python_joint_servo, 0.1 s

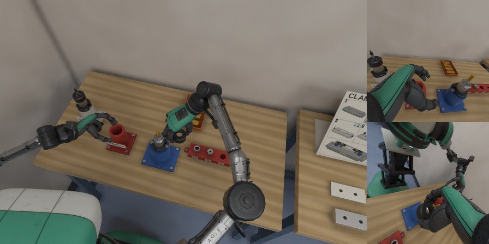R joints 109 40 -89 72 133 -100 -88, 503 -156 264, 1 2 -100, -61 79 1, 42, tips 15 14 125, 24 72 125, 6 72 126, -10 43 56, -22 42 51. L joints 46 65 -35 134 55 -57 88, 481 105 223, 14 -70 -70, -98 -20 0, 62, tips 15 -9 124, 24 -85 125, 6 -85 125, -10 -40 66, -21 -40 60. Torso joints 234. Base. Camera 93 -269 1046, 51 12 -85, 25 -97 1
right.servo_j([1.894, 0.690, -1.546, 1.255, 2.327, -1.743, -1.534])
right.gripper.move(0.042)
right.move_thumb(0.015, 0.014, 0.125)
right.move_index(0.024, 0.072, 0.125)
right.move_middle(0.006, 0.072, 0.126)
right.move_ring(-0.010, 0.043, 0.056)
right.move_little(-0.022, 0.042, 0.051)
left.servo_j([0.804, 1.136, -0.613, 2.335, 0.953, -0.994, 1.541])
left.gripper.move(0.062)
left.move_thumb(0.015, -0.009, 0.124)
left.move_index(0.024, -0.085, 0.125)
left.move_middle(0.006, -0.085, 0.125)
left.move_ring(-0.010, -0.040, 0.066)
left.move_little(-0.021, -0.040, 0.060)
torso.move(0.234)
base.move(0.000, 0.000, 0.000)

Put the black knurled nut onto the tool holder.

right.servo_j([1.887, 0.520, -1.540, 1.143, 2.327, -1.781, -1.596])
right.gripper.move(0.028)
right.move_thumb(0.017, 0.041, 0.119)
right.move_index(0.022, 0.059, 0.122)
right.move_middle(0.006, 0.058, 0.121)
right.move_ring(-0.010, 0.043, 0.055)
left.servo_j([0.805, 1.137, -0.612, 2.335, 0.955, -0.994, 1.541])
left.move_little(-0.021, -0.040, 0.059)
